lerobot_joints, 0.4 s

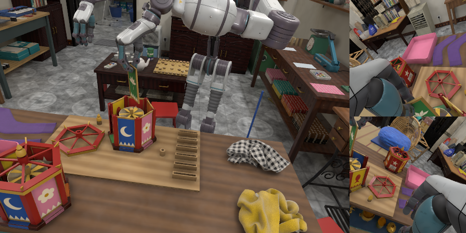R joints 67 84 -56 117 -108 58 -154, 602 -437 345, 0 0 -100, 98 18 0, 26, tips 22 35 153, 30 82 155, 6 81 154. L joints 92 25 -77 92 58 -72 42, 771 -66 360, -1 1 -100, -90 43 2, 0, tips 21 -46 153, 30 -65 155, 6 -68 154. Torso joints 550. Camera 1465 425 694, -77 -33 -54, -44 89 8
{"right_j1.pos": 67.2, "right_j2.pos": 83.7, "right_j3.pos": -55.8, "right_j4.pos": 117.0, "right_j5.pos": -108.3, "right_j6.pos": 57.7, "right_j7.pos": -153.9, "right_grip.pos": 22, "right_thumb_x.pos": 21.7, "right_thumb_y.pos": 34.6, "right_thumb_z.pos": 153.1, "right_index_x.pos": 30.2, "right_index_y.pos": 81.5, "right_index_z.pos": 154.8, "right_middle_x.pos": 5.8, "right_middle_y.pos": 80.7, "right_middle_z.pos": 154.3, "left_j1.pos": 91.6, "left_j2.pos": 25.0, "left_j3.pos": -76.6, "left_j4.pos": 92.0, "left_j5.pos": 58.0, "left_j6.pos": -72.0, "left_j7.pos": 41.7, "left_grip.pos": 0, "left_thumb_x.pos": 20.8, "left_thumb_y.pos": -45.7, "left_thumb_z.pos": 153.0, "left_index_x.pos": 30.5, "left_index_y.pos": -64.8, "left_index_z.pos": 155.2, "left_middle_x.pos": 5.6, "left_middle_y.pos": -67.7, "left_middle_z.pos": 154.2, "t1.pos": 550.0}

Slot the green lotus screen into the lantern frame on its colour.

{"right_j1.pos": 67.2, "right_j2.pos": 83.8, "right_j3.pos": -55.7, "right_j4.pos": 117.2, "right_j5.pos": -108.3, "right_j6.pos": 57.7, "right_j7.pos": -153.8, "right_grip.pos": 22, "right_thumb_x.pos": 21.7, "right_thumb_y.pos": 34.7, "right_thumb_z.pos": 153.1, "right_index_x.pos": 30.2, "right_index_y.pos": 81.6, "right_index_z.pos": 154.8, "right_middle_x.pos": 5.8, "right_middle_y.pos": 80.9, "right_middle_z.pos": 154.4, "left_j1.pos": 91.5, "left_j2.pos": 16.8, "left_j3.pos": -75.9, "left_j4.pos": 76.6, "left_j5.pos": 65.9, "left_j6.pos": -63.6, "left_j7.pos": 20.9, "left_grip.pos": 0, "left_thumb_x.pos": 23.8, "left_thumb_y.pos": -59.7, "left_thumb_z.pos": 148.0, "left_index_x.pos": 28.8, "left_index_y.pos": -53.7, "left_index_z.pos": 151.2, "left_middle_x.pos": 5.9, "left_middle_y.pos": -63.1, "left_middle_z.pos": 152.1, "t1.pos": 549.7}
